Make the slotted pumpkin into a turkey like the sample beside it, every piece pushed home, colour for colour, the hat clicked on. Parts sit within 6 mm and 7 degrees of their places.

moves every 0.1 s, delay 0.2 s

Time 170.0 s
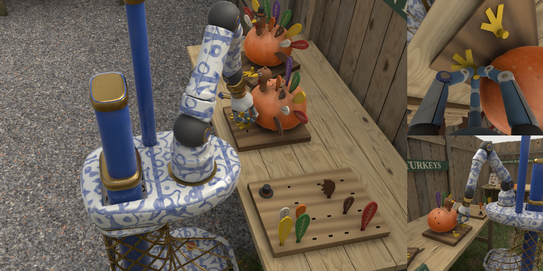C543 R542787582530594514582467547008t500489646i511506645m488507646e512655538

hold
R498499495
R495499491500501501500
R494499490
R495499492500500501500
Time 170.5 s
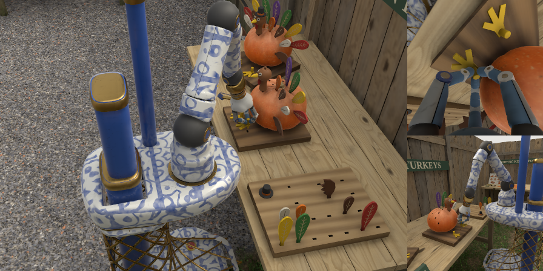C543 R541787580530595514582467548008t500489645i510507645m488507646e512655538

R497500495
R499500498
Rm523487484
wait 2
R502502502
R504504505
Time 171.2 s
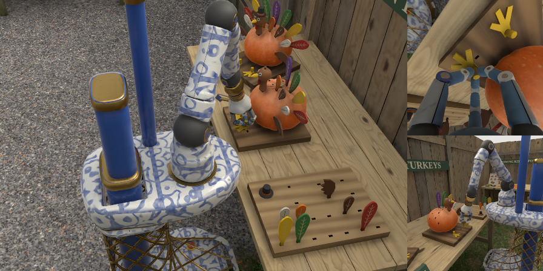C543 R539787577529595514582468548008t500489645i510506645m488507646e510654537

R505505507
R504504507
R504504507500501501500
R504505506
R503505504
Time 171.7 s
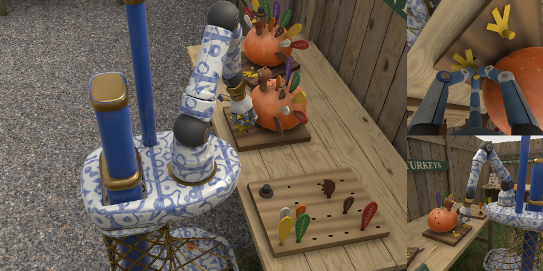C543 R541789580528595514582469547008t500489645i510506645m488507646e512656539

R500506501
R499506500
R500506500
R500505500
R500504500
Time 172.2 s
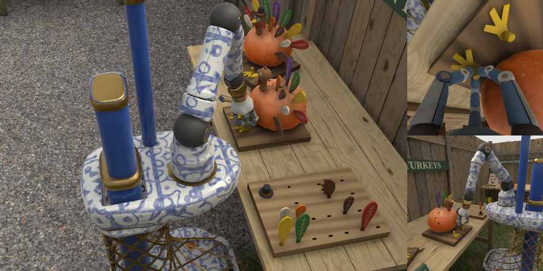C543 R542792582528595513583469547008t500489645i510506645m488507646e513659542

R500502500
hold
hold
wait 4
R500506500
R500511500
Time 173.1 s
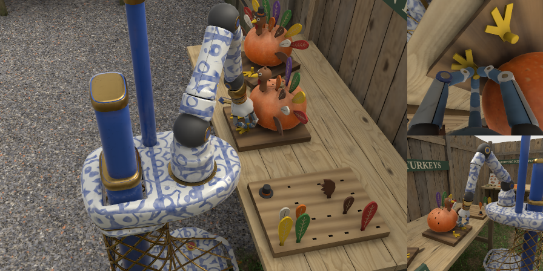C543 R542794582528595513583469547008t500489645i510506645m488507646e512660544

R500508500
hold
hold
Rt499516491i479490486m524487483
hold
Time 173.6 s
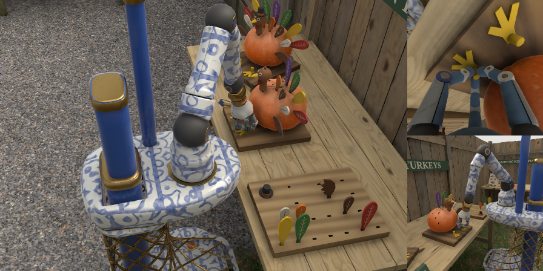C543 R542797582528595513583469547008t500489645i510507645m488507646e510662547

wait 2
Rt499515492i480490487m523488484
Rt500507497i490495495m512494494
R500501500t500499500i499500500m500500501
Ri501501500m499500500
Rt500499500i501501500m499501500
Rt500498500i501501500m499501499
R500499500t500497499i502501499m498501499
R499491500t500488500i509504500m491505500
R499483498499500500500t500486500i512506500m489506500
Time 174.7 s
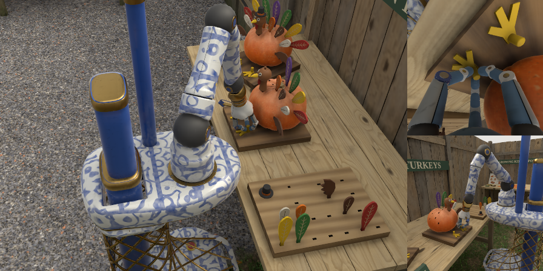C543 R542797582528595513583469547013t500487646i512508646m486508646e510662548

R498477494496501502500t500488501i510505501
R498475488493502504500
R503473476489502505500m498501501
R509473467486502505500
R516476462486502505500
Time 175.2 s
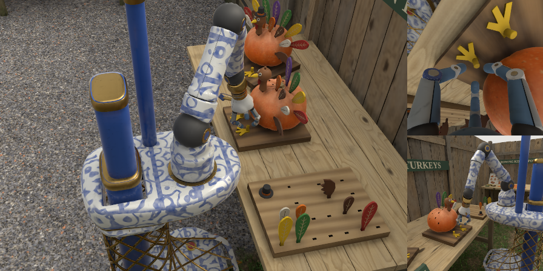C543 R542789580526596509584472547038t500473646i523513646m476514646e517656536

R523479460487501505500
R527481459489500504500
R529483459491500502500
R531486460492499501500
R532487461493498501500
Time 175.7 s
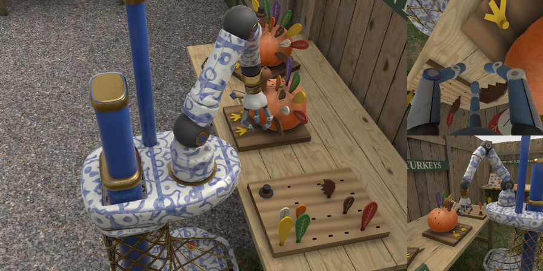C543 R551775558518597485587492549041t500471646i524514646m475514647e523650520

R533488461495498500500
R533488460496497499500
R532489460497496498500
R532490461499497498500
R532491460500497497500
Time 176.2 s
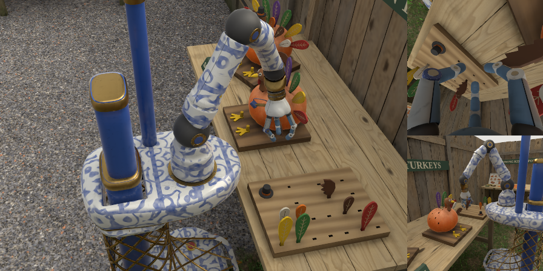C543 R569768535518595475585498553041t500471646i524514646m475514647e523647510

R533491460501496497500
R532491460502495497500
R532492459502495496500
R531492458503496495500
R530492458505496495500
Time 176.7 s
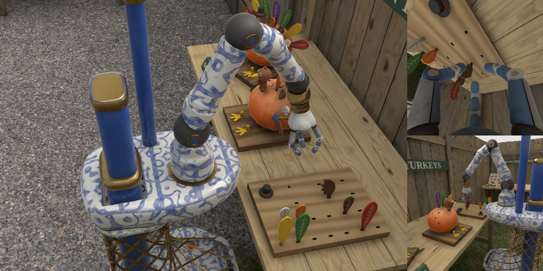C543 R587763513523595478580494559041t500471646i524514646m475514647e523645500

R529492458505496495500
R529492457505496495500
R529493457506496495500e505504467
R528493455507496495500
R528494454508496494500
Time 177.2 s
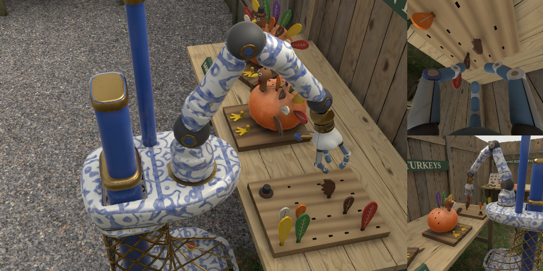C543 R604759490532594488574483565041t500471646i524514646m475514647e524646488

R527496456508496494500
R525500459507497495500
R522504464506497496500
R517508474505498497500
R512510484503499498500
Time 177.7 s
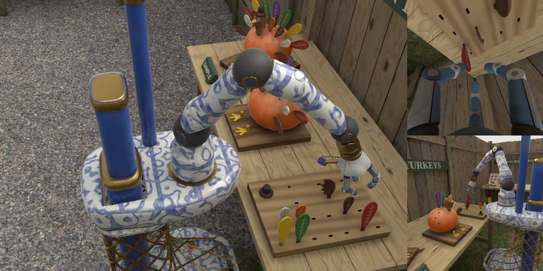C543 R619756466541591503568467566041t500471646i524514646m475514647e527652465

R507510492
R504508497500500499500
hold
R500501500
hold
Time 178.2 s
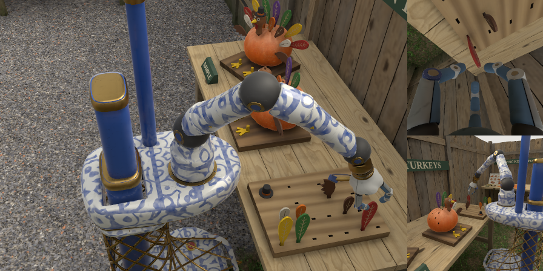C543 R625761458543590509565462566041t500471646i524514646m475514647e530659455

hold
hold
R502511502t500505500i496498500m506497499
R505522503t500511500i491495500m511494499
R508529503t500512500i490494500m511494500
R507530502t500512500i490494500m510494500
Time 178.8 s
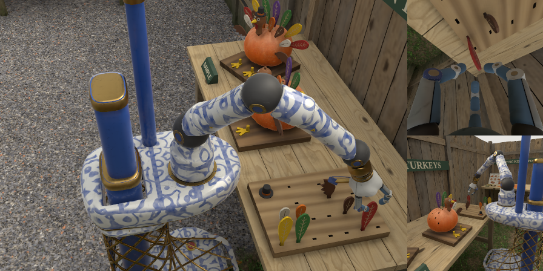C543 R625763458544589508565462566039t500472646i524514646m476514647e532660455

R506526502t500503499i497498499m503498499
R504519501t500512494i485491491m515491491
R502510500t500504500i497498500m504498500
Rt500501502i503502502m497502502
Rt500502499i492494496m505499498
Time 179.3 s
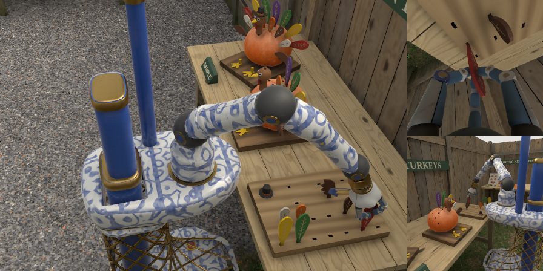C543 R629778459544590509565462566006t500489644i510506644m491504643e540668453

R500499500t500513491i477486483m520490485
R500494500t500521485i470482474m528485476
R500487500t500518487i472483476m524490481
R500481500t500519487i471482475m525489479
R500476500501500500500t500519486i471482473m526488477
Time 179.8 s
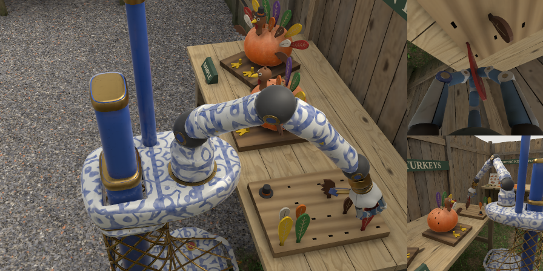C543 R629776459544590508565462566001t500492643i509506644m494500642e540668454

R500475500t500520486i471482474
R500479500
R500488501
hold
hold
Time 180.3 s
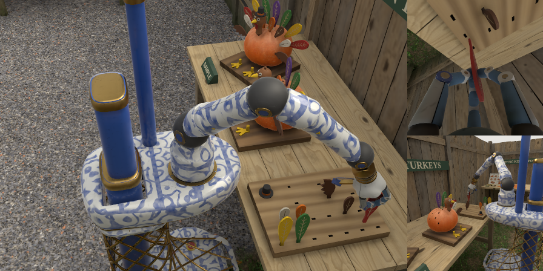C543 R629765459544589509565461565001t500492643i508507644m493500642e535663454

hold
hold
R500491500500500501500
R500481500499500502500
R500471500499500503500
R501463500499500505500
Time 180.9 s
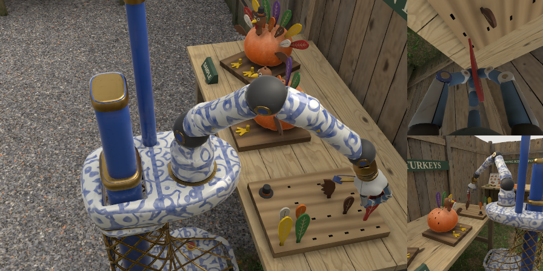C543 R629762459543590509565462566001t500492643i508507644m493500642e534662455

R501456500499500507500
R501452501498500508500
R501451501498500509500
R501452500498500509500
R501458500499500507500
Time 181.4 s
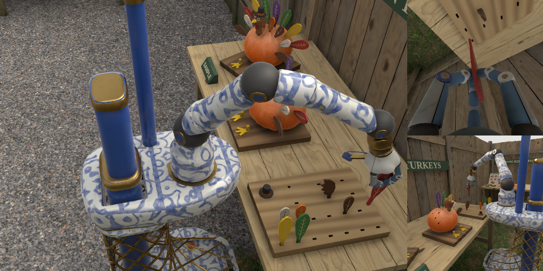C543 R629739459532594506569472566001t500492643i508507644m493500642e531656461

R501465501499500505500
R500475500
R500485500500500501500
R500493500
hold
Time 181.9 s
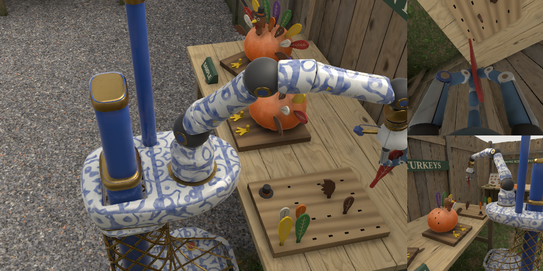C543 R629720459523597504572480567001t500492643i508507644m493500642e533656465

hold
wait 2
B497501499
B489502495
B478504490
B467506485
